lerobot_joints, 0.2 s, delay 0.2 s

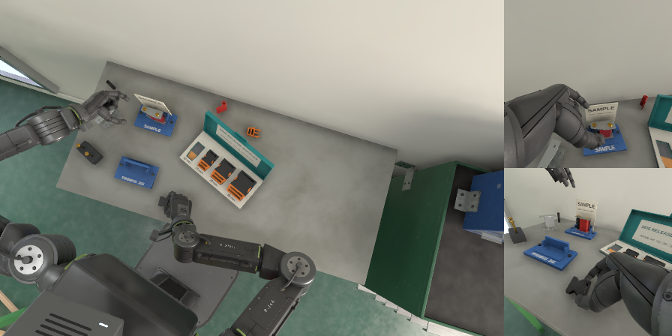R joints 58 18 -105 128 8 -66 114, 279 134 875, -20 52 -83, 93 36 1, 16, tips 13 19 104, 13 59 105, 5 36 56, -8 34 50, -18 33 46. L joints 88 104 -95 133 60 -39 84, 433 353 1021, 29 -51 -81, -87 -50 0, 34, tips 13 -7 104, 13 -71 105, 5 -36 62, -8 -33 56, -18 -32 51. Torso joints 733. Base. Camera 370 -91 1911, 14 7 -99, 56 -83 2
{"right_j1.pos": 58.1, "right_j2.pos": 18.4, "right_j3.pos": -104.7, "right_j4.pos": 128.1, "right_j5.pos": 7.9, "right_j6.pos": -65.5, "right_j7.pos": 113.6, "right_grip.pos": 20, "right_thumb_x.pos": 12.6, "right_thumb_y.pos": 19.2, "right_thumb_z.pos": 104.1, "right_index_x.pos": 12.7, "right_index_y.pos": 59.3, "right_index_z.pos": 105.3, "right_middle_x.pos": 5.4, "right_middle_y.pos": 36.3, "right_middle_z.pos": 55.9, "right_ring_x.pos": -8.0, "right_ring_y.pos": 34.1, "right_ring_z.pos": 50.2, "right_little_x.pos": -17.8, "right_little_y.pos": 32.9, "right_little_z.pos": 45.7, "left_j1.pos": 87.5, "left_j2.pos": 104.2, "left_j3.pos": -95.5, "left_j4.pos": 132.7, "left_j5.pos": 59.6, "left_j6.pos": -38.8, "left_j7.pos": 84.4, "left_grip.pos": 42, "left_thumb_x.pos": 12.9, "left_thumb_y.pos": -7.4, "left_thumb_z.pos": 104.4, "left_index_x.pos": 13.0, "left_index_y.pos": -71.3, "left_index_z.pos": 105.3, "left_middle_x.pos": 5.2, "left_middle_y.pos": -36.2, "left_middle_z.pos": 62.0, "left_ring_x.pos": -8.3, "left_ring_y.pos": -33.4, "left_ring_z.pos": 55.7, "left_little_x.pos": -18.1, "left_little_y.pos": -32.5, "left_little_z.pos": 50.5, "t1.pos": 732.8, "forward.pos": 0.0, "left.pos": 0.0, "turn_left.pos": 0.0}

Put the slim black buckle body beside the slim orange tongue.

{"right_j1.pos": 71.3, "right_j2.pos": 19.7, "right_j3.pos": -93.9, "right_j4.pos": 136.6, "right_j5.pos": 27.5, "right_j6.pos": -71.2, "right_j7.pos": 112.2, "right_grip.pos": 1, "right_thumb_x.pos": 13.6, "right_thumb_y.pos": 26.3, "right_thumb_z.pos": 103.1, "right_index_x.pos": 13.7, "right_index_y.pos": 52.3, "right_index_z.pos": 104.3, "right_middle_x.pos": 5.4, "right_middle_y.pos": 37.3, "right_middle_z.pos": 54.8, "right_ring_x.pos": -9.0, "right_ring_y.pos": 35.3, "right_ring_z.pos": 49.1, "right_little_x.pos": -17.8, "right_little_y.pos": 33.9, "right_little_z.pos": 44.6, "left_j1.pos": 87.5, "left_j2.pos": 104.2, "left_j3.pos": -95.5, "left_j4.pos": 132.7, "left_j5.pos": 59.5, "left_j6.pos": -38.7, "left_j7.pos": 84.4, "left_grip.pos": 42, "left_thumb_x.pos": 13.0, "left_thumb_y.pos": -7.5, "left_thumb_z.pos": 104.5, "left_index_x.pos": 13.1, "left_index_y.pos": -71.5, "left_index_z.pos": 105.3, "left_middle_x.pos": 5.2, "left_middle_y.pos": -36.5, "left_middle_z.pos": 61.4, "left_ring_x.pos": -8.3, "left_ring_y.pos": -33.3, "left_ring_z.pos": 55.6, "left_little_x.pos": -17.9, "left_little_y.pos": -32.4, "left_little_z.pos": 50.5, "t1.pos": 733.0, "forward.pos": 0.0, "left.pos": 0.0, "turn_left.pos": 0.0}
